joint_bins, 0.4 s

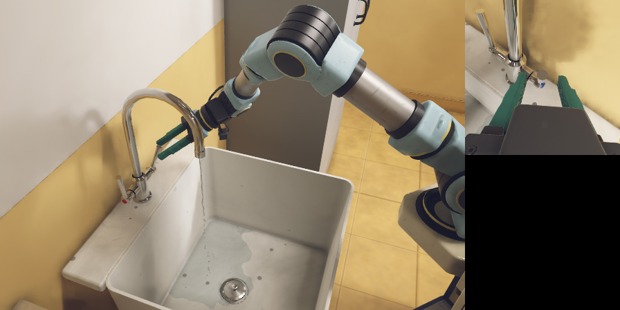R joints 37 53 -34 100 -64 -57 44, 623 -666 431, 79 -23 -56, -22 -97 9, 44. Torso joints 729. Camera 793 197 1099, -31 -71 -63, -91 41 0

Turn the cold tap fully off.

128 133 130 121 130 131 130 141 128
